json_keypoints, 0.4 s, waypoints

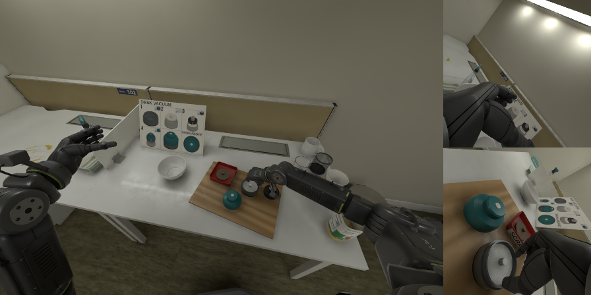R 542 -208 76, 25 -15 -96, 50 87 -1, 23, tips 13 15 104, 13 64 106, 6 36 58, -8 34 53, -18 33 48. L 477 254 459, 67 -73 -11, -74 -68 4, 81, tips 13 10 103, 18 -89 104, 3 -89 105, -11 -90 102, -24 -88 86. Base. Camera 135 -9 718, 72 -8 -69, -11 -99 0
{"right": {"points": [512.0, -189.7, 190.8, 531.5, -226.8, 76.3, 553.2, -189.4, 76.1], "thumb": [12.5, 14.5, 104.5], "index": [12.6, 64.3, 105.8], "middle": [5.7, 36.3, 58.5], "ring": [-8.1, 34.2, 53.1], "little": [-18.3, 33.3, 47.6]}, "left": {"points": [396.3, 341.9, 471.9, 439.7, 219.7, 460.8, 513.6, 287.8, 456.4], "thumb": [12.6, 10.3, 103.3], "index": [17.8, -89.0, 104.3], "middle": [3.3, -89.5, 105.3], "ring": [-10.6, -90.1, 102.1], "little": [-23.7, -87.9, 85.7]}, "base": [0.0, 0.0, 0.000]}

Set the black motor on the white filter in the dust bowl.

{"right": {"points": [485.1, -270.4, 199.2, 497.9, -313.4, 85.3, 529.4, -276.9, 85.3], "thumb": [12.0, 11.0, 104.4], "index": [12.5, 67.4, 105.7], "middle": [4.9, 36.1, 61.7], "ring": [-8.1, 34.0, 55.8], "little": [-18.2, 32.8, 49.3]}, "left": {"points": [395.9, 341.1, 472.2, 439.3, 219.0, 461.0, 513.3, 287.0, 456.8]}, "base": [0.0, 0.1, 0.000]}
